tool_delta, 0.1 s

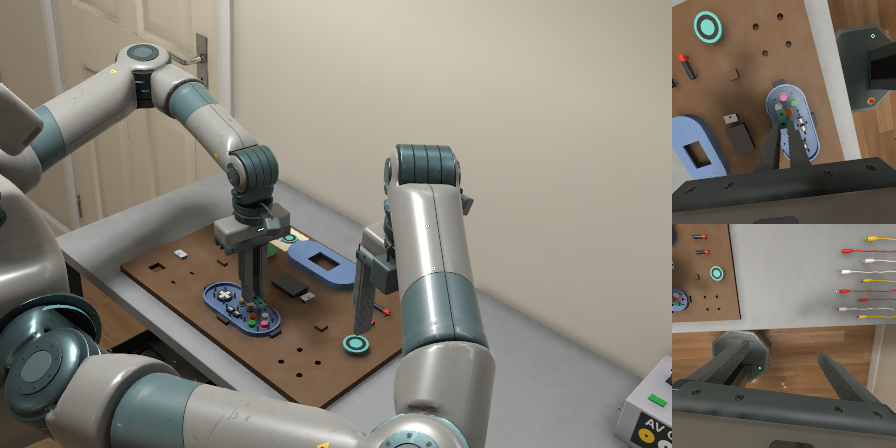R 119 667 746, 0 100 0, 59 0 -81, 128. L -96 888 1144, 1 100 0, -81 1 -58, 13. Base. Camera 945, 3 54 84, 100 -6 0

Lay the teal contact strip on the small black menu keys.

R500500500500500500500 L477537501499500480497 B500500500
